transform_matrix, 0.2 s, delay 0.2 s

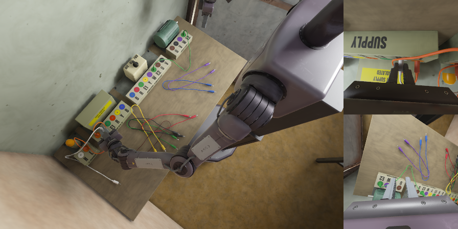R 425 -203 1090, -14 21 -97, -43 87 25, 24. L 539 528 892, 86 -16 -49, 18 98 0, 12. Base. Camera 172 487 1939, 11 -23 -97, -80 -59 5
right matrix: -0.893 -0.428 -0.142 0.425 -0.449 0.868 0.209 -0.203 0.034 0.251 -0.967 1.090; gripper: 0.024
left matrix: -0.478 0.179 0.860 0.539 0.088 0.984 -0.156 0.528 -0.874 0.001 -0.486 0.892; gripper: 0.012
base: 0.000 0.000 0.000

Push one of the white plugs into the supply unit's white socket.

right matrix: -0.893 -0.428 -0.141 0.426 -0.449 0.868 0.210 -0.203 0.033 0.251 -0.967 1.091
left matrix: -0.483 0.171 0.859 0.542 0.086 0.985 -0.148 0.530 -0.871 0.003 -0.491 0.895; gripper: 0.024
